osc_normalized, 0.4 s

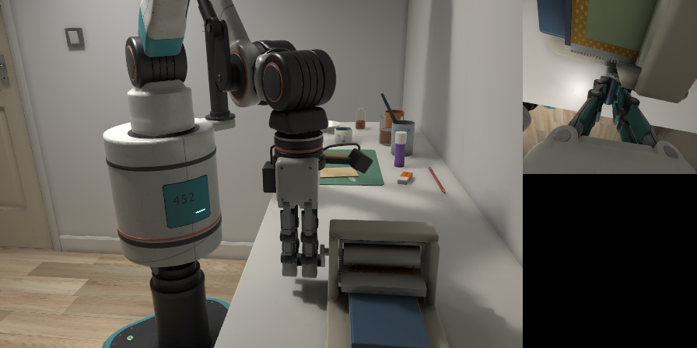R 679 -82 42, 0 0 -100, 71 -71 0, 17. Camera 1110 -440 361, -78 54 -32, 58 81 -4

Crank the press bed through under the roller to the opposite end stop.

[0.186, -0.180, -0.070, 0.000, 0.000, 0.000, 0.81]
